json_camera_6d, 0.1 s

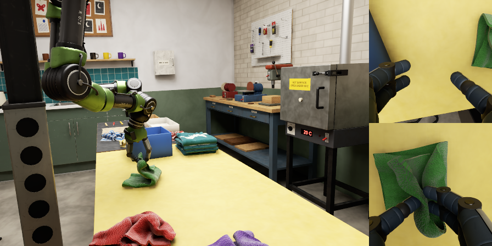R -163 152 1119, 28 94 18, 96 -26 -10, 2, tips 0 -20 143, 12 -2 145, -12 0 146. L -212 65 1289, 14 97 20, -4 20 -98, 53, tips 0 36 146, 12 -34 147, -12 -34 147. Base. Camera 1227, -4 -98 -17
{"right": {"position": [-0.163, 0.152, 1.119], "rotation": [0.047, -0.199, 0.979, 0.959, -0.265, -0.099], "gripper": 0.002, "thumb": [0.000, -0.020, 0.143], "index": [0.012, -0.002, 0.145], "middle": [-0.012, 0.000, 0.146]}, "left": {"position": [-0.212, 0.065, 1.289], "rotation": [0.989, -0.130, -0.066, -0.038, 0.204, -0.978], "gripper": 0.053, "thumb": [0.000, 0.036, 0.146], "index": [0.012, -0.034, 0.147], "middle": [-0.012, -0.034, 0.147]}, "base": [0.000, 0.000, 0.000]}

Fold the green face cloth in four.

{"right": {"position": [-0.172, 0.158, 1.120], "rotation": [0.046, -0.193, 0.980, 0.963, -0.252, -0.095], "gripper": 0.000, "thumb": [0.000, 0.000, 0.135], "index": [0.012, -0.018, 0.136], "middle": [-0.012, -0.018, 0.136]}, "left": {"position": [-0.212, 0.065, 1.289], "rotation": [0.989, -0.130, -0.066, -0.038, 0.204, -0.978], "gripper": 0.053, "thumb": [0.000, 0.036, 0.146], "index": [0.012, -0.034, 0.146], "middle": [-0.012, -0.035, 0.147]}, "base": [0.000, 0.000, 0.000]}
